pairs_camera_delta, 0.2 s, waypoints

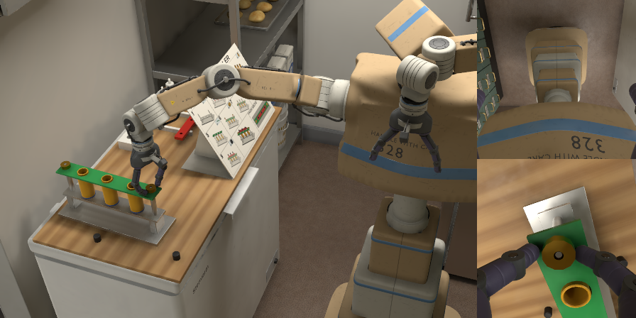R -251 79 1833, 6 78 62, -71 47 -53, 31, tips 0 -24 145, 0 24 147. L 388 5 1490, 5 78 63, -93 -19 31, 126, tips 0 75 146, 0 -74 147. Base. Camera 1390, -5 -78 -63

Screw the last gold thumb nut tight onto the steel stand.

R: position x=+0 y=+0 z=+0 rotation rx=-1.5 ry=-22.6 rz=-17.6 grip=+6 thumb thumb_x=+0 thumb_y=-3 thumb_z=+1 index index_x=+0 index_y=+4 index_z=-1 | L: position x=+0 y=+0 z=+0 rotation rx=+0.0 ry=+0.0 rz=-0.1 | base forward=+0 left=+0 turn_left=+0.0
